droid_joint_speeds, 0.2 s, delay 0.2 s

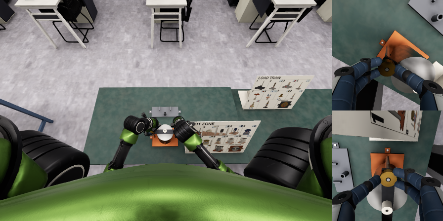R joints -43 -26 130 -23 -71 -143, 302 -71 191, -1 0 -100, -99 -12 1, 21, tips 0 -20 144, 12 18 146, -12 18 146. L joints -23 -27 130 24 -71 142, 301 84 191, -1 1 -100, 50 -86 -1, 21, tips 0 20 144, 12 -18 146, -12 -19 146. Torso joints 805. Base. Head 0 66. Camera 91 0 968, 41 0 -91, 0 -100 0

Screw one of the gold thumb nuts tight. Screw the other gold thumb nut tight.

[-0.02, 0.37, -0.28, -0.27, -1.27, 1.37, 0.95, 0.000, -0.008, 0.001, 0.000, 0.008, 0.004, 0.000, 0.009, 0.005, -0.01, 0.38, -0.28, 0.23, -1.28, -1.34, 0.95, 0.000, 0.000, 0.000, 0.000, 0.000, 0.000, 0.000, 0.000, 0.000, 0.000, 0.000, 0.000, 0.00, 0.00, 0.00]
